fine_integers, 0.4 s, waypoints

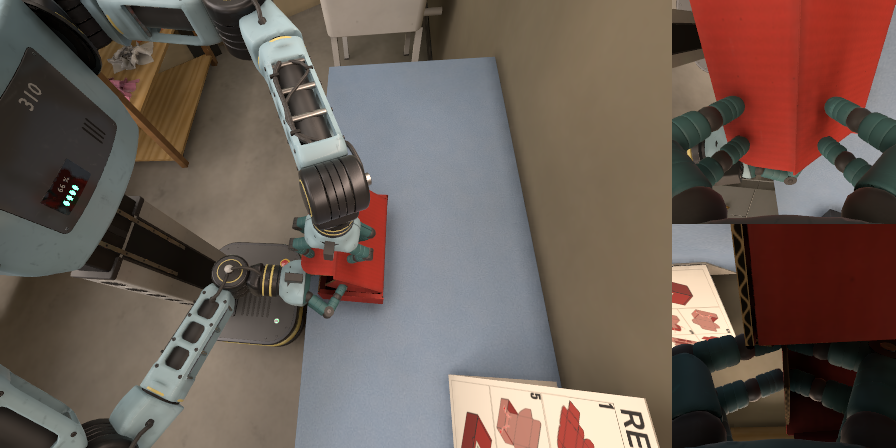R 497 -102 99, 98 2 -22, -1 100 3, 0, tips 19 -7 108, 19 7 108, -19 8 108, -19 -6 107. L 463 -45 158, -14 1 -99, 99 -5 -14, 57, tips 19 37 119, 19 -36 119, -19 -36 119, -19 36 119. Base. Camera 547 -218 682, -14 38 -91, 99 8 -12
49678,-10248,9903,122,17909,376,0,1856,-667,10823,1857,703,10825,-1857,782,10781,-1857,-593,10736,46327,-4515,15799,-21967,-20953,1451,5678,1857,3690,11876,1857,-3608,11862,-1857,-3644,11876,-1857,3631,11877,0,0,0

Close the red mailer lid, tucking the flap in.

49720,-10376,9733,121,17957,390,3271,1856,-2979,11245,1857,3134,11299,-1857,3392,11364,-1857,-3110,11300,46364,-4512,15754,-21973,-20952,1440,5700,1855,3712,11898,1857,-3637,11844,-1857,-3575,11881,-1857,3660,11892,15,-2,0
